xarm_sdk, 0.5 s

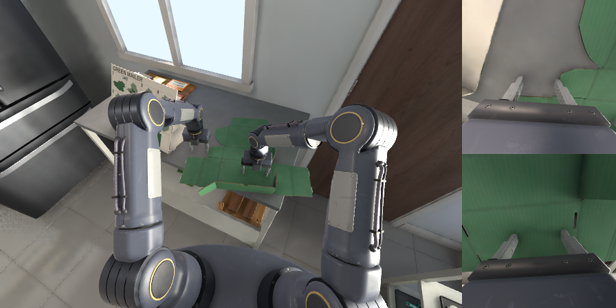R 497 -29 15, 0 0 -100, 2 -100 0, 90. L 590 242 15, 0 0 -100, 3 -100 0, 64. Base. Head 8 52. Camera 46 11 706, 61 9 -79, 14 -99 0
right.set_servo_cartesian([497.4, -29.1, 14.8, -180.0, -0.2, 1.4])
right.set_gripper_position(699)
left.set_servo_cartesian([589.6, 241.5, 15.3, -179.8, -0.3, 1.6])
left.set_gripper_position(497)
base.move(0.0, 0.0, 0.0)
head.move(8.1, 51.9)

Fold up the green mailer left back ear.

right.set_servo_cartesian([496.6, -29.3, 5.2, -179.9, -0.2, 1.4])
left.set_servo_cartesian([589.4, 229.3, 35.4, -193.2, -0.1, 1.2])
left.set_gripper_position(501)
base.move(-0.1, 0.0, 0.0)
head.move(8.0, 51.8)
